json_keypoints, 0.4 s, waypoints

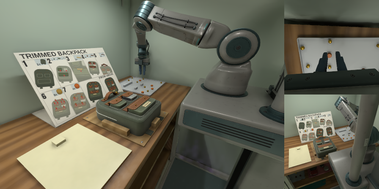R 610 -289 65, 1 -6 -100, -99 -15 0, 21. Base. Camera 94 587 324, 46 -79 -40, -86 -52 3
{"arm": {"points": [609.4, -281.1, 184.8, 630.4, -285.5, 65.0, 589.9, -291.7, 65.1]}, "base": [0.0, 0.0, 0.000]}

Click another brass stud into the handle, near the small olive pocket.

{"arm": {"points": [616.4, -305.5, 168.2, 637.0, -313.4, 48.5, 596.0, -314.3, 48.5]}}
